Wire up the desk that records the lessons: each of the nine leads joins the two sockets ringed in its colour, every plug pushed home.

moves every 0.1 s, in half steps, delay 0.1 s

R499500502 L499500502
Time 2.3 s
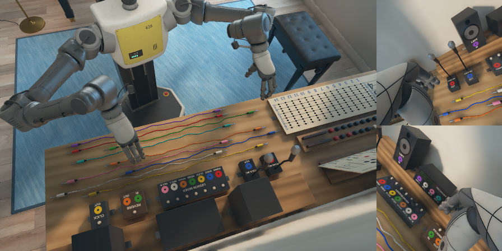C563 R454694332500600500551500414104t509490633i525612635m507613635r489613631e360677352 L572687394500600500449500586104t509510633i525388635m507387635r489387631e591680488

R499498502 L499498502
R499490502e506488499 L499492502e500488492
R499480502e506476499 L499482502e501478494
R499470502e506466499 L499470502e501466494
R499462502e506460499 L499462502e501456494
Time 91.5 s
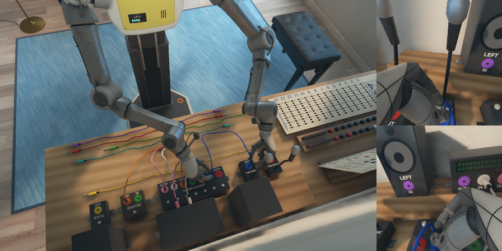C563 R527742319566575505507500400005t516537633i518566635m507549570r489545563e418704391 L579742334453578460438503579008t516467634i517432635m507452572r489455565e589689461

R458416545493496532500t499495501i499503501m500499505r500499506e461472458 L497416563516506471500m500502505r500501504
R445428563494496536500t500500501m499501504e463476466 L488428579519506469500i500501500r500501503
R433446572494496536500m499500502r500499503e463482476 L485448590519506469500m499500502
R426466576495494538500m500500502e463488482 L484468594519506469500m499499502
R419482575495494538500m500500502r500500501e464490488 L484482596519508469500
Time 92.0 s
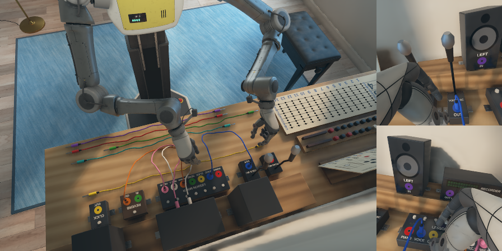C563 R512724333542591501510497401013t515530634i516572636m506548577r489543571e406700384 L579724353474593473443507582013t515470635i516428635m507455577r489457571e601674472

R415492572495496538500m500500502e465492492 L486494596520508471500
R412500571495496538500m500500502e466494494 L488500594520506471500m500499502
R410502569495496538500e468494495 L492504593519506469500
R406504564495496538500m500500501 L497508581519506469500
R406504560495496540500 L505514565519506469500
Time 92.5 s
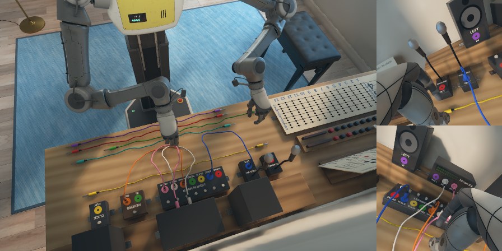C563 R489722351510599496515495401013t515530634i516571636m507547580r489544571e395700384 L578722378500599489450509586013t515470635i517428635m507453580r489457571e606665483

R404508552495494540500 L514522550519506469500
R403514542495496540500e466488494 L521530542521506466500
R409520530495496538500e464482488 L520532538519506469500
R425524520495496532500e467422432 L513530536516506473500
R433528510497498530500e476376395 L511528536513504476500
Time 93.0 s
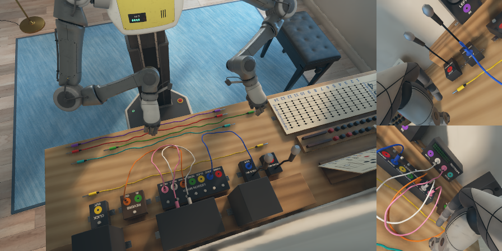C563 R464725362478597491521495402013t515530634i516571636m507547580r489544571e385698384 L583728391527596504457508590013t515470635i517428635m507453580r489457571e606664485

R421532499497498532500e481374406 L509530537515504476500
R406538496496498534500e479402439 L508534543516504473500
R396542496494498534500e478424460 L506532550516506471500
R394544495494498536500e481440472 L503530555517506469500
R397550490496498536500e484458483 L504536550517506469500
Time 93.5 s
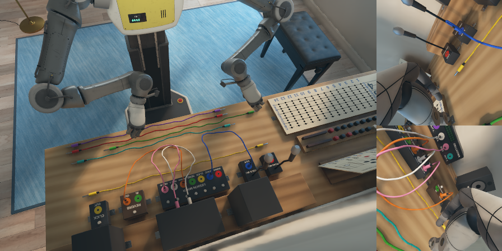C563 R440733362452586484524496403013t515530634i516571636m507547580r489544571e378672366 L587736403550586515463506593013t515470635i517428635m507453580r489457571e604668486

R404560484496498536500e485484497 L510546541517504469500
R413570480494496536500e489504505 L515560527517504469500
R423574482494496534500e500516508 L518570514517504469500
R443568487496498528500e508520508 L514568507515504476500
R469556493498498517500 L507554504509504486500
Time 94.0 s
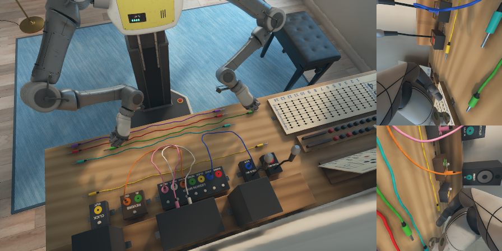C563 R417749358428566479528500404013t515530634i516571636m507547580r489544571e375670365 L592749411572565524468501595013t515470635i517428635m507453580r489457571e600677483

R489538498498498509500 L501536504
R497518503
L499504502500500500500
hold
L498502500
R500512500 L498512500
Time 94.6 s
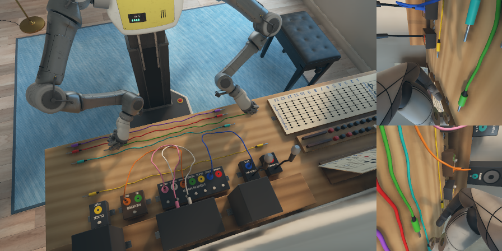C563 R414755357424561478529500404013t515530634i516571636m507547580r489544571e377674367 L592755411575561525469500595013t515470635i517428635m507453580r489457571e597682482

R498530500500502498500 L498528500500502500500e496506491
R498542500 L498540500e491512490
R499546502 L498544499500502498500e487516491
R499540502 L498540500e488514493
R499530502 L498530500
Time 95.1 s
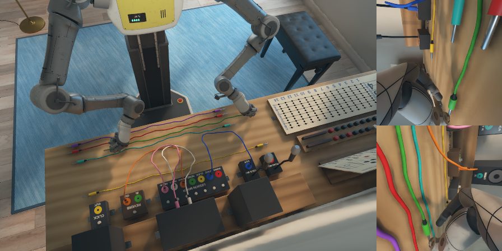C563 R414762357424562478528500404013t515530634i516571636m507547580r489544571e379678369 L592762411576561524470500595013t515470635i517428635m507453580r489457571e594685480

R499520502 L499518502
hold
R498504500
R496504501500500500500t500502500i500497500 Lt501496499
Rt501505500i501493500 Lt501493499i500505500
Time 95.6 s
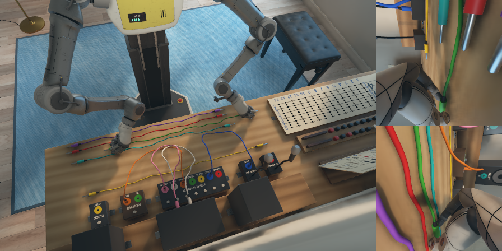C563 R414766357425562478528500404013t515530634i516571636m507547580r489544571e380680370 L592766411576561524470500595014t515470635i516428635m507453580r489457571e593687480

Lt501494500
Rt501505500i501492499
Rt501505500i501491499 Lt501495500i501506500
Rt501505500i501491499 L500504500t501494500
Rt501506500i501492500 Lt501494500i501506500
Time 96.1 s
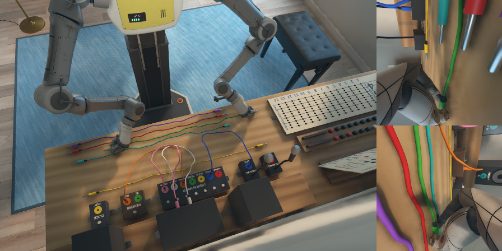C563 R414766357424562478528500404005t516535635i517566636m507547580r489544571e380680370 L592766411576561524470500595006t516465635i517433636m507453580r489457571e593687480

Rt501504500i501495499 Lt501493500i501507500
Rt501507498i502491497m500500499 Lt502491499i501507500
Rt501512495i502486494m500500497r500500497 Lt501492498i501506498
Rt502517494i503484493m500500496 Lt502487496i502510496m500500498r500500498
Rt502518494i503485493r500500497 Lt502482493i503515493m500500496r500500497
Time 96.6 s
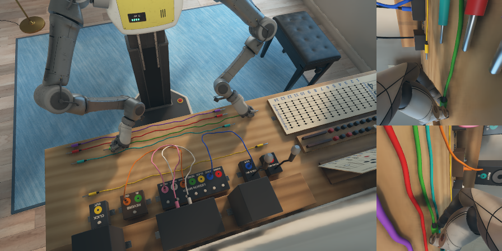C563 R414766357424562478528500404002t516536635i517561637m507547579r489544571e380680370 L592766411576561524470500595002t516463636i517437637m507453580r489457571e593687479

Rt501515495i503483493m500500497r500500497 Lt502481493i503515494r500500497
Rt501514495m500500497r500500497 Lt502481493i503517494m500500497r500500497
Rt501514496m500500497r500500497 Lt502482494m500500497r500500497
Rt501514496m500500497r500501497 Lt502482494m500500497r500500497
Rt501514496m500500497r500501497 Lt502482494m500500497r500499497
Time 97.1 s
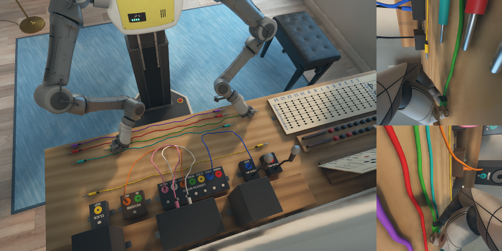C563 R414766357424562478528499404001t517538634i517563636m507548574r489544565e380680370 L592766411576561524470500595000t517461635i517437636m507453575r489457566e593687479

R499502502t501516495i503481493m500500497r500501497 L496502501500500502500t502480493i503519493m500500497r500499497
R499484502503500497500t502518494i504479492m500500497 L485484497499500504500t502478492i503520492m500500497r500499497
R501460504504498493500t502518493m500500497r500501498e479464482 L471460493496500509500t502478492i503521492m500500497
R505434503507496486500t501513496i502485495m500501497e463440474 L452432487492498516500t502481493i503518493m500500497r500499498
R507420504511494479500t501511496i501486495r500502499e449426475 L436418483490498525500t501487496i502513496m500499497
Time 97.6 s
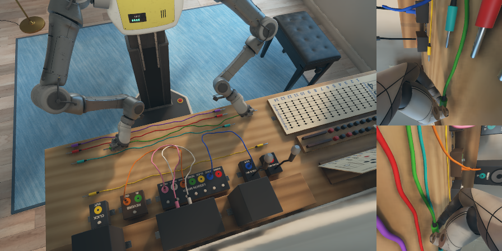C563 R414762357426564479528501404001t516538634i519562636m507548569r489545561e378678369 L589762410574564523470500595000t517461635i517437636m507453571r489455562e594686480

R509416502514494474500t501513496i501484494e439418480 L426416475487496530500t502485495i503515495r500498499
R511420495514494472500t502515495i503482493e441416486 L426422465487496530500t502483494i503517494
R519434477514494472500t502517494i503481493e448418488 L431438443487498530500t502481494i503519493
R525448459514492474500t502519493i504480492e456420490 L435454425487498530500t502483495i502517494
R527456450515492476500t502519493e462426495 L435462419488496528500t501489497i501512496
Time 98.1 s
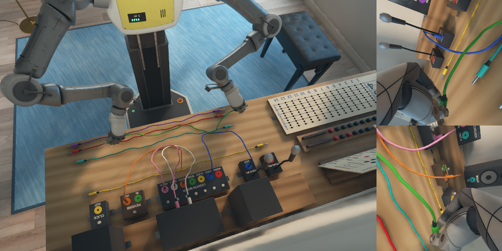C563 R418742356444581483535504406002t516538634i517562636m507549567r489547560e364658364 L571743401554582516467503594001t517461635i517437636m507452568r489453560e596683478

R527456448512494474500t502519494e463428499 L433458420488498528500t501489497
R521452452512494474500t502518494 L432452424486498528500t501488496
R519448458512494474500t502518494 L430450431486498528500t501487496e477512438
R516444465512494474500t503519493i501479491 L427448436488498526500t501488496e474510434
R514444472512494474500 L425448438488498528500t501487496i502513496e470512435
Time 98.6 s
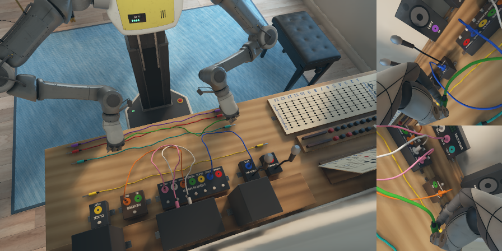C563 R426730343464593491542507409001t516538634i520562636m507549567r489547560e354641365 L552731379531595507464504593001t517461635i517437636m507452568r489453560e590688463

R511446479514492474500 L422448443487498530500t501488496i502512496e465514443
R511450487516492471500t503516495i500482493 L421450447485498530500t501487496i502513496e462516447
R515458492515492470500t503518494i500480492 L417456456483496533500t501485495i502515495e461520456
R517470492517492467500i502480492 L416466461484496535500t501487496i502513496
R524484463517492467500t504519493 L425476454484496537500t501485495i502514495
